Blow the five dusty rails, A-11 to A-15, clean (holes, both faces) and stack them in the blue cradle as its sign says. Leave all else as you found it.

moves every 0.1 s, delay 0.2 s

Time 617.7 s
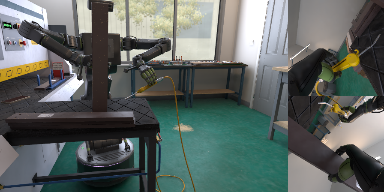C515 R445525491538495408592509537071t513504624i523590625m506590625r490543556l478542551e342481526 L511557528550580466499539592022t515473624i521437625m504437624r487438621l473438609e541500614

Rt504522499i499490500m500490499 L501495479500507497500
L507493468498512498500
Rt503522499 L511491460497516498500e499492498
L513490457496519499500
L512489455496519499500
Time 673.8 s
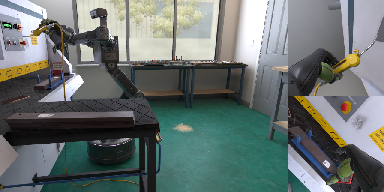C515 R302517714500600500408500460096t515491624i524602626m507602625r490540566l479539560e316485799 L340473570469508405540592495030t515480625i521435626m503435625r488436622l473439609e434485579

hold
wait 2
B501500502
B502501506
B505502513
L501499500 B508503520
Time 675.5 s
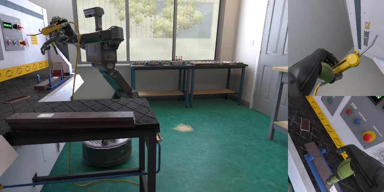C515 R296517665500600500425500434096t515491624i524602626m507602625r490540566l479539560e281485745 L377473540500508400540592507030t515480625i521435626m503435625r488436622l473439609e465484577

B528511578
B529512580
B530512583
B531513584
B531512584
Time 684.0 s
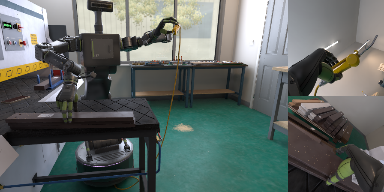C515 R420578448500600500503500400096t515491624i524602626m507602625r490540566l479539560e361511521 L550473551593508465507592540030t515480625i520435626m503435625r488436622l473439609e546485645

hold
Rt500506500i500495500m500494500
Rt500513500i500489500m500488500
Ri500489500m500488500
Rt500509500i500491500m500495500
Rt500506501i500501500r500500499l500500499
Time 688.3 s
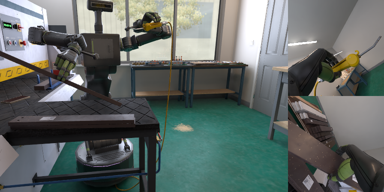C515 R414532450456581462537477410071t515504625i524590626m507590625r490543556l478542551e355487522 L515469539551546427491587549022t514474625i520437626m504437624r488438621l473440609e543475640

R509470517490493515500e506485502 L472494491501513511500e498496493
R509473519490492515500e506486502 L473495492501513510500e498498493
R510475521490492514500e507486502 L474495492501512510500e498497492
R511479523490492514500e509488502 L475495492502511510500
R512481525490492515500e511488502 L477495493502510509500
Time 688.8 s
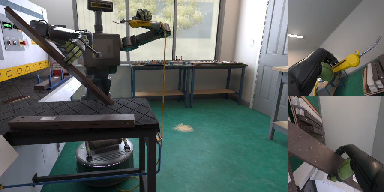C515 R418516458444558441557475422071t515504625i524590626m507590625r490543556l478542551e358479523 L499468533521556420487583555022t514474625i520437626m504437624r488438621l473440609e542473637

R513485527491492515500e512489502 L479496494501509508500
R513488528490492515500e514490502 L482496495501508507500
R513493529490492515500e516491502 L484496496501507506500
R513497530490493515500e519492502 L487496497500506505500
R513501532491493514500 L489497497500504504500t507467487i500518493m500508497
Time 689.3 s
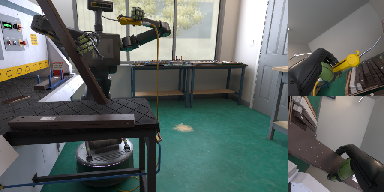C515 R425508471442529424574480436071t515504625i524590626m507590625r490543556l478542551e363473524 L487467529498561421485578560022t514474625i520437626m504437624r488438621l473440609e541472633

R513507534491492514500 L492498498500503503500
R512513534490492514500 L494498500500502502500
R511518532491493514500
R510519529492494513500 L498498501
R507520523494495509500e527509501
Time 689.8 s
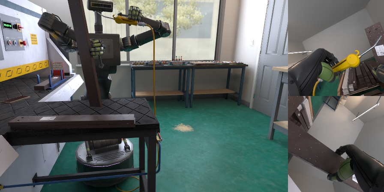C515 R433511487450499413586491450071t516504625i524590626m507590625r490543556l478542551e376473524 L483466528489561421485577562021t514474625i521437626m503437624r488438621l473440609e541472631

R503520515496497505500e522511501
R500518507498499503500
R499515502
R498511501t499535495i499483500m499482498
R498508501
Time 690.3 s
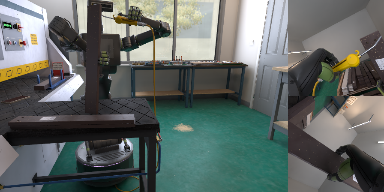C515 R437522496457486411590499456071t516504625i524590626m507590625r490543556l478542551e386478524 L483467528489561421485577562021t514474625i521437626m503437624r488438621l473440609e541473631

R498507500
hold
Rt505534496m501482498
hold
hold
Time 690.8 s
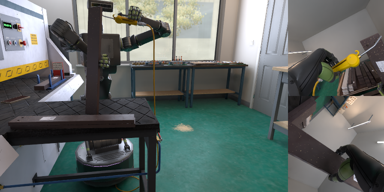C515 R437524496457485411590498456071t511504624i523590626m505590625r490543556l478542551e386480524 L483466528489561421485577562021t514474625i521437626m503437624r488438621l473440609e541473631

L498498501501498500500
Rt507534496i500484500 L498498503501497499500
L497497505502494498500
Rt508535496i499483500 L498496508504490498500
R497505500 L497496510505486497500
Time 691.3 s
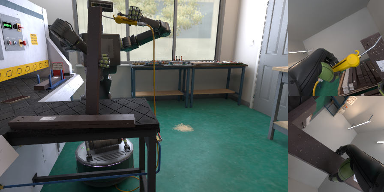C515 R437524496457485411590498456071t511504624i523590626m505590625r490543556l478542551e386480524 L483466529492562422483577562021t514474625i521437626m503437624r488438621l473440609e540471630

L497495512506484496500
L497496512506483496500
R498506499t509536495 L498496513506482496500
L498496513507482496500e478471489
L499495512507482496500e476471490
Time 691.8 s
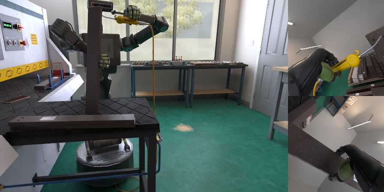C515 R437524496456485411590498456071t511504624i522590626m505590625r490543556l478542551e386480524 L484465535516569429471572563021t514474625i521437626m503437624r488438621l473440609e533459625

R498507501 L499495511506484496500
Rt510535496 L499496510505487497500
L499497507503490498500
L499498503502494498500
hold
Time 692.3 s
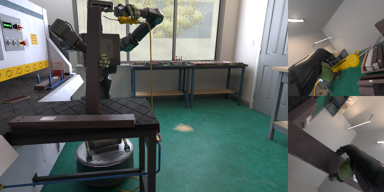C515 R437524496456485411590498456071t511504624i522590626m505591626r490543556l478542551e386480524 L485464542537574444458568560021t515474625i521437626m503437624r488438621l473440609e523449620

Rt511535495m500481497 L499499500
hold
hold
hold
hold
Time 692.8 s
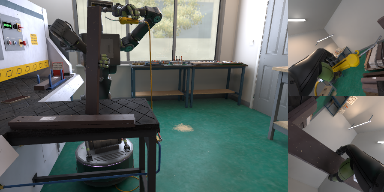C515 R437524496456485411590498456071t512504624i522590626m505590626r490543556l478542551e386480524 L485464542540574446457568560021t515474625i521437626m503437624r488438621l473440609e522448620

Rt511534496m500482498 L496498501
L492498502
Rt511531497i500485500m500483498 L487498504
L483499505e488489498
Rt510532497i500484500 L484499506t507466487e486486501
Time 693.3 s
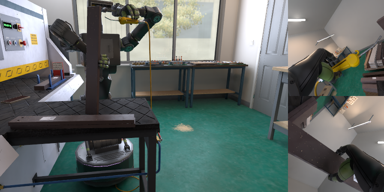C515 R437524496456485411590498456071t513504625i522590626m504590626r490543556l478542551e386480524 L483464543540574446457568560021t515474625i521437626m503437624r488438621l473440609e521447619

Rt509533496 L487498505e488487503
L491498503e491492502
hold
hold
hold
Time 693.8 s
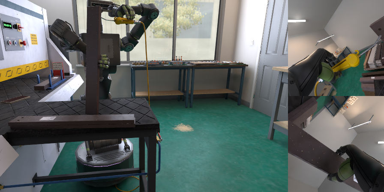C515 R437524496456485411590498456071t514504625i522590626m504590626r490543556l478542551e386480524 L477464545540574446457568560021t515474625i521437626m503438624r488438621l473440609e516442620

Rt507533496
hold
hold
L499499499499501501500
L498501498499504501500
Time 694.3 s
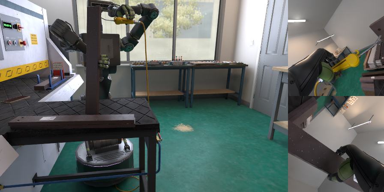C515 R437524495456485411590498456071t514504625i522590626m504590626r490543556l478542551e386480524 L477464545540574446457568560021t515474625i521437626m503438624r488438621l473440609e516442620

L497504496498508502500
Rt506532497m502483498 L497506494498511502500
L497507493498513502500
L497505494498511502500e517518502
L498503496498507502500
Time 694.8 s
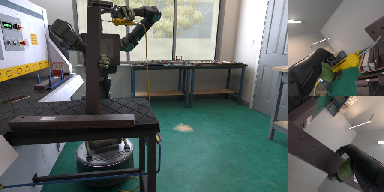C515 R437524496456485411590498456071t514504625i522590626m505590626r490543556l478542551e386480524 L476467542529573438465568564021t515474625i521437626m503438624r488438621l473440609e523448622

Rt506534496 L498501497499504501500
hold
Rt506535495i501484499m501483497
hold
Rt506534496
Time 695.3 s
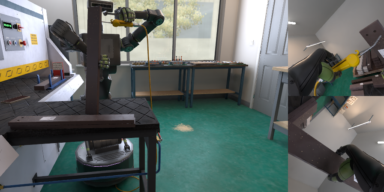C515 R437524496456485411590498456071t514504625i522590626m505590626r490543556l478542551e387481524 L476468540523573435469569566021t515474625i521437626m503438624r488438621l473440609e526452622

Rt506533496i500485500m500484498
Rt506531497i500486500m500485498
Rt506530497
Rt506529497i500487500m501486498
Rt506528498
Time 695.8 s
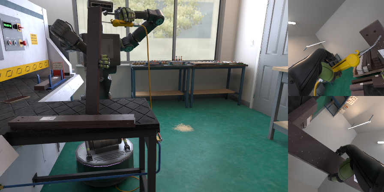C515 R437524496456485411590498456071t513504624i522590626m505590626r490543556l478542551e387481524 L476468540523573435469569566021t515474625i521437626m503438624r488438621l473440609e526452622

hold
Rt506527498i500488500
hold
hold
hold
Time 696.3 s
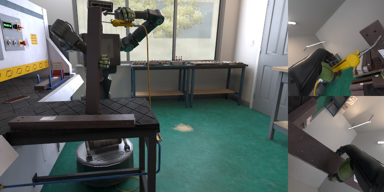C515 R437524496456485411590498456071t513504624i522590626m505590625r490543556l478542551e387481524 L476468540523573435469569566021t515474625i521437626m503438624r488438621l473440609e526452622

hold
hold
hold
hold
hold
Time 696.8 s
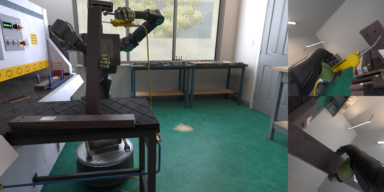C515 R437524496456485411590498456071t513504624i522590626m505590625r490543556l478542551e387481524 L476468540523573435469569566021t515474625i521437626m503438624r488438621l473440609e526452622

hold
L500494500500501500500
L504488499500502500500
L511479497500504499500
L517471495500506499500
L522467495500508499500
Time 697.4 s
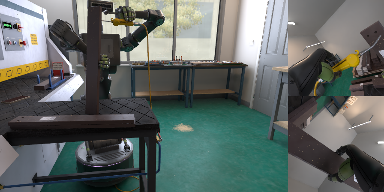C515 R437524496456485411590498456071t513504624i522590626m505590625r490543556l478542551e387481524 L478465540522573435470568567021t515474625i521437626m503438624r488438621l473440609e529453625

R498504500501499500500 L524468495500507500500
R497504498502496501500 L524476494501505500500e508507515
R497504495503493501500e485500497 L522484494
R497504493504489501500e474501495 L519491495501501499500
R497504491504485502500e463502494 L518495495502499500500
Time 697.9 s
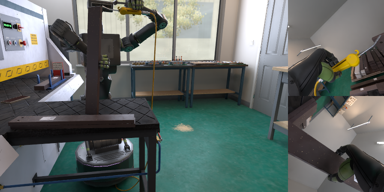C515 R438524495460485410591499460071t513503624i522590626m505590625r490543556l478542551e384480523 L491451537515574434479567571021t515474625i521437626m503438624r488438621l473440609e534458633

R497503491504483503500e458501496 L518497495
R497503490504482503500e456502499 L518497495501499500500
R498504490505482502500e454503501 L518497496502499500500
R498504491505482502500e452506503 L519497496
R497504491505482502500e453508506 L519499496502499500500
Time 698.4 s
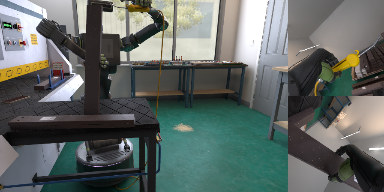C515 R438524490487489402599504486071t512503624i522590626m505590625r490543556l478542551e362480522 L502449535516576436479565573021t515474625i521437626m503438624r488438621l473440609e536461635

R497504490505482503500e454509509 L520500496502498499500
R497504490504482503500e456512510 L520500495
R497504490504482502500t509528498e460514511 L520501495502499500500
R497504491505483502500e467515511 L519502496502499500500
R497504493504486502500e472517510 L517503497
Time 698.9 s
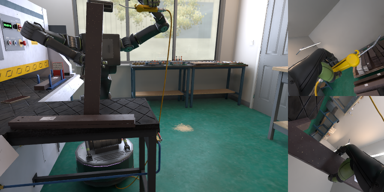C515 R439523485519494402598508518071t513503624i522590626m505590625r490543556l478542551e339484527 L514450532517578439478563574021t515474625i521437626m503438624r488438621l473440609e538463637

R498504496503490502500e483515506 L511500498501499500500
R498505498503493501500e489511504 L506499499
Re495507502
hold
Rt506527498m500488499
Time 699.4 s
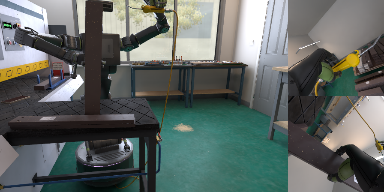C515 R439523481537497407593509536071t514503624i522590626m505590625r490543556l478542551e331490530 L521451531518579442477561576021t515474625i521437626m503438624r488438621l473440609e539465637

hold
hold
Li498519493m501507498r501503499
hold
hold
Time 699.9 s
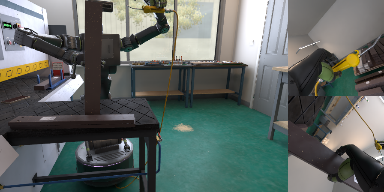C515 R439523481537498407593509536071t514503624i522590626m505590625r490543556l478542551e331490530 L521451531518579442477561576021t515474625i521437626m503438624r488438621l473440609e539465637

Li501518494
hold
hold
hold
Lt505466487i499519493m500507497r500502500
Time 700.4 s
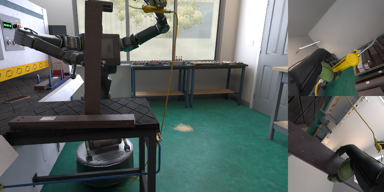C515 R439523482537497407593509536071t514503624i522590626m505590625r490543556l478542551e331490530 L521451531518579442477561576021t516474625i520437626m504438625r489439621l473440609e539465637

hold
L499499500
L499500499500500499500r500504499
L498502498501501498500
L497505496502502497500
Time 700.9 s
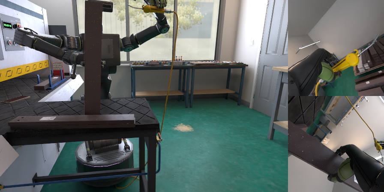C515 R439523482537498407593509536071t514503624i522590626m505590625r490543556l478542551e330490530 L521451531518579442477561576021t515473625i519437626m504438625r489438621l473440609e539465637

L497507494503503496500
L497507495503502496500
L497506497502501496500
L497505499502501497500
L497505500502500497500
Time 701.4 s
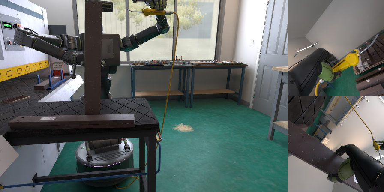C515 R439523481537498407593509536071t514503624i522590626m505590625r490543556l478542551e330490530 L521455528521581444484559579021t515473625i519437626m504438625r488439621l473440609e539466635

L497505500502500497500
L497505499502500497500
L498505499502499498500
L497504500502499498500
L497503500501500498500
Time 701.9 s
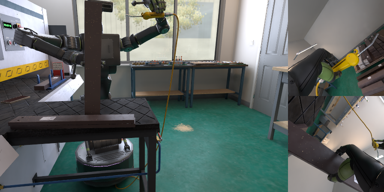C515 R439523481537498407593509536071t514503624i522590626m505590625r490543556l478542551e330490530 L520459528525581447488557582021t515473625i519437626m504438625r488439621l473440609e538466634

L497502499501500498500
L497502499501500498500
L497501499501500498500
L497501500501500498500
Rt505527498 L497501500502499498500t504467487m501508496
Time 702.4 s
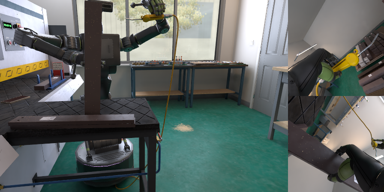C515 R439523481537498407593509536071t514503624i522590626m505590625r490543556l478542551e330490530 L519461527528581449490555583021t515473625i519437626m504438625r488439621l473440609e538466633

L497501500
L497501500501500498500
L497502499501500498500
L497502499501500498500
L497502500501499498500
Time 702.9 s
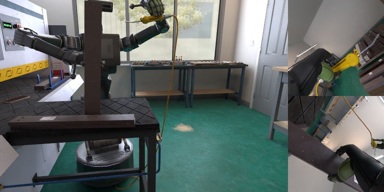C515 R439523481537498407593509536071t514503624i522590626m505590625r490543556l478542551e330490530 L519462527531582452492553584021t515474625i519437626m504438624r488439621l473440609e538465632

L497501500502499498500
L497501499502500498500
R499504502 L497502499
L497502500501500498500
L497501500501499498500
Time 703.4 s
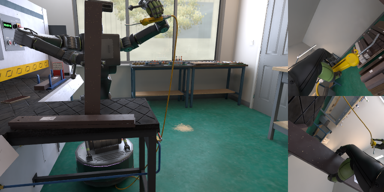C515 R439523481537498407593509536071t513503624i522590626m505590625r490543556l478542551e330490530 L518464526534582454493551586021t515474625i519437626m504438624r488439621l473440609e537464631

L497501500501499498500
L497502500501500498500
L497502499501500498500
L497502499502500498500
L497501499502500498500
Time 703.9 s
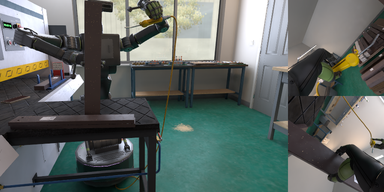C515 R439523481537498407593509536071t514503624i522590626m505590625r490543556l478542551e330490530 L517466526537582456495549587021t515474625i519437626m504438624r488439621l473440609e537464630

L496501499501499498500
L495501499502499497500e496493497
L494502499502499497500
L493501498502499496500
L492502498503500496500
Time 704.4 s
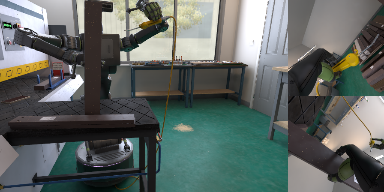C515 R439523481537498407593509536071t514503624i522590626m505590625r490543556l478542551e330490530 L516467525541581459496546589021t515474625i519437626m504438624r488439621l473440609e535462628

L493501498503500496500
L493502497503499496500
L493502497503499496500
L493502498503499496500
L493501498503499496500
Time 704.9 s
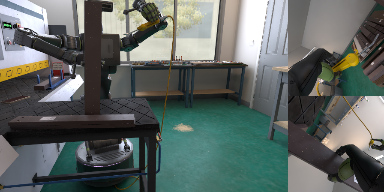C515 R439523481537498407593509536071t514503624i522590626m505590625r490543556l478542551e330490530 L512469524548580464499542591021t515473625i519437626m504438624r488439621l473440609e532459624

L493501498502499496500
L494503498502499497500
L495505498502500497500
L496509498
L497513499
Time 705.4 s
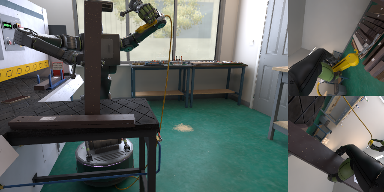C515 R439523481537498407593509536071t514503624i522590626m505590625r490543556l478542551e330490530 L510471522553578468500537593021t515473625i519437626m504438624r488439621l473440609e530457620

Rt504527498i501488500 L498515500500499500500
L498516500
L498519500499500501500e503505499
L499524501498500503500
L500533502495500507500
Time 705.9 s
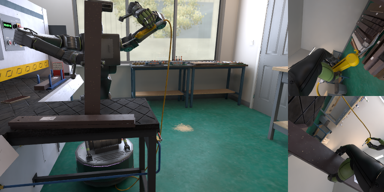C515 R439523481537498407593509537071t513503624i523590626m505590625r490543556l478542551e330490530 L508479522554578469501536593021t515473625i519437626m504438624r488439621l473440609e531460619

L501543502492500511500
L502549502490500513500e517533507
L502553502490500514500e517536509
L501554502490500515500e516540509
L501554502489500515500e514542510
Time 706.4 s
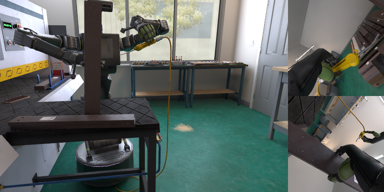C515 R439523481537498407593509537071t513503624i523590626m505590625r490543556l478542551e330490530 L509501521541581459494547588021t515473625i519437626m504438624r488439621l473440609e539475622

Rt503530497i500486500m501485498 L501553502489500515500e511543510
L501548503490500513500e508539510
L501528502494500508500
L499508501
L499497500499499500500
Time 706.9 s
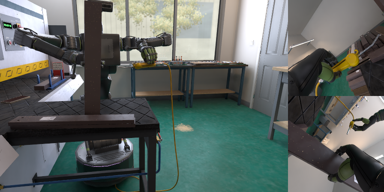C515 R439523481537498407593509537071t513503624i523589626m505590626r490543556l478542551e330490530 L509530521520580444481559578021t514474625i519437626m504438624r488439621l473440609e544495627

hold
hold
hold
hold
hold
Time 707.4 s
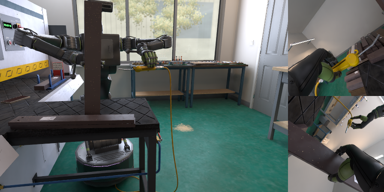C515 R439523481537498407593508537071t513503624i523589626m505590626r490543556l478542551e330490530 L509530521519580443481560578021t514474625i519437626m504438624r488439621l473440609e544495627

L500521500495500506500
L501544501491500512500
L503555503490500514500e500542510
L502549502490500513500e497537507
L500537502492500510500e496529504
